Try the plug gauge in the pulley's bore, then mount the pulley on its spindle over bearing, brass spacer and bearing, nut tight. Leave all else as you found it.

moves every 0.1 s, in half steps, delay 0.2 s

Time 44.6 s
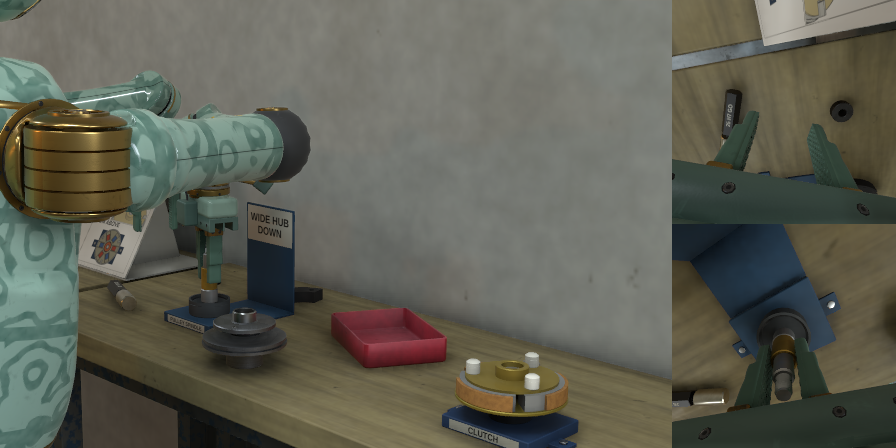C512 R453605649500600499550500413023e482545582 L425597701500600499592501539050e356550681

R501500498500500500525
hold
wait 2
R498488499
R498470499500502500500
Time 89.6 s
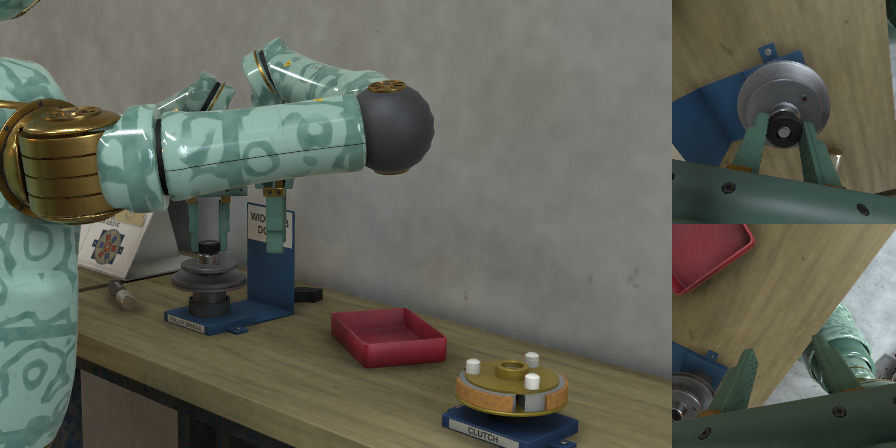C512 R482579592500600499500499400056e514533528 L453594649499600499402498478031e390566668

hold
hold
L500500500500500500500
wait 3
L500500500500498500510
hold
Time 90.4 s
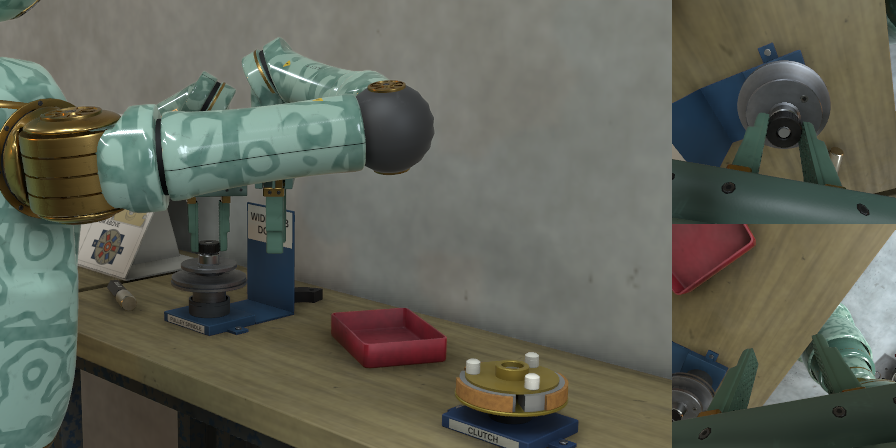C512 R482579592500600499500499400056e514533528 L453594649499600499402499479031e390566668

hold
L498498499503466500500
L499496502503418500500
L500496503501390498500
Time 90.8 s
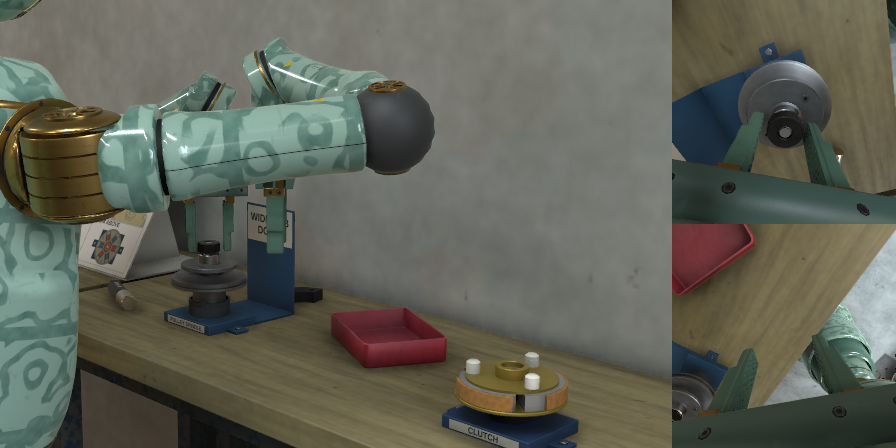C512 R482579592500600499500499400056e514533528 L454594649499600499403499476041e390566668

L499498502498384499500e492466514
L498498499498382499500
L498498499498382499500
L498498499500382500500
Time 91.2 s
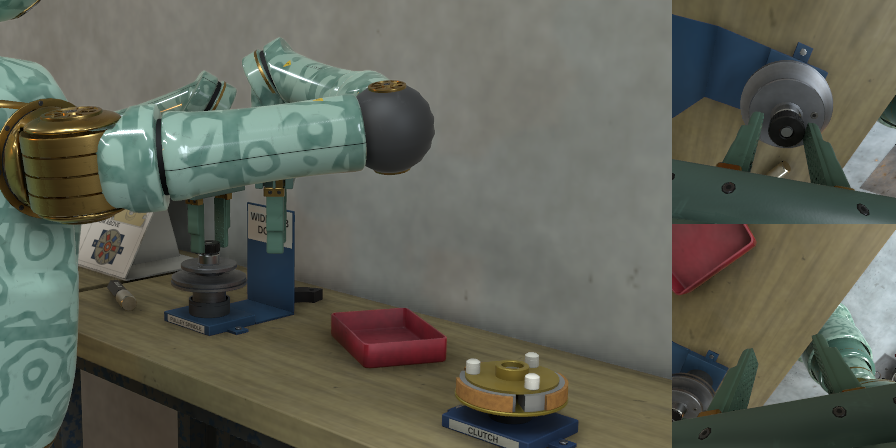C512 R482579592500600499500499400056e514533528 L454594650499600500450499413041e388559671

L498498499500382500500e497466508
L500498497498382499500
L500498497498382499500
L498498499500382500500
